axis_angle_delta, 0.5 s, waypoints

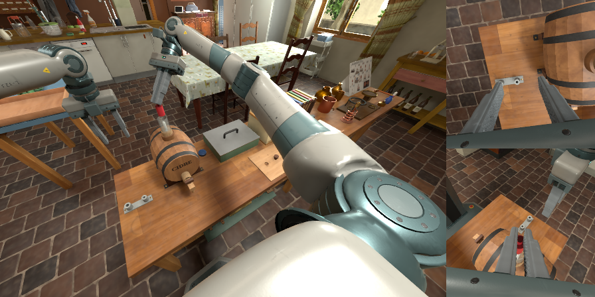R 697 -122 439, -35 62 -70, 88 48 -1, 11. L 702 60 343, 1 0 -100, -3 -100 0, 62. Base. Camera 125 -44 729, 57 -38 -73, -55 -83 0

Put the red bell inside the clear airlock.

right position: 0.4 0.2 -1.4; rotation: -0.15 -0.70 -0.70 0.6; gripper: 0.9
left position: -0.1 -0.1 0.1
base: 0.0 0.0 0.0
